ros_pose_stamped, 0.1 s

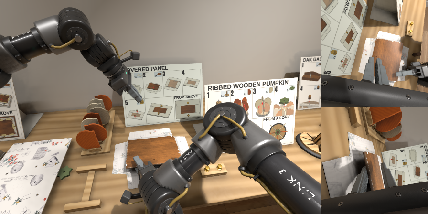R 432 146 45, 75 60 -28, 29 9 95, 30. L 586 165 239, 15 -48 -87, -96 -30 0, 6. Base. Camera 136 13 564, 78 12 -62, 15 -99 0
right_pose: {position: {x: 0.4317, y: 0.1464, z: 0.0451}, orientation: {x: 0.386, y: 0.702, z: 0.555, w: 0.226}}
right_gripper: {position: 0.0303}
left_pose: {position: {x: 0.5857, y: 0.1646, z: 0.2394}, orientation: {x: 0.778, y: -0.573, z: 0.208, w: 0.153}}
left_gripper: {position: 0.0057}
base: {forward: 0.0000, left: 0.0000, turn_left: 0.000}

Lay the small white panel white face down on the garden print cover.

right_pose: {position: {x: 0.4321, y: 0.1476, z: 0.0410}, orientation: {x: 0.410, y: 0.721, z: 0.523, w: 0.196}}
right_gripper: {position: 0.0302}
left_pose: {position: {x: 0.5856, y: 0.1648, z: 0.2394}, orientation: {x: 0.778, y: -0.573, z: 0.208, w: 0.153}}
left_gripper: {position: 0.0079}
base: {forward: 0.0001, left: 0.0000, turn_left: 0.000}
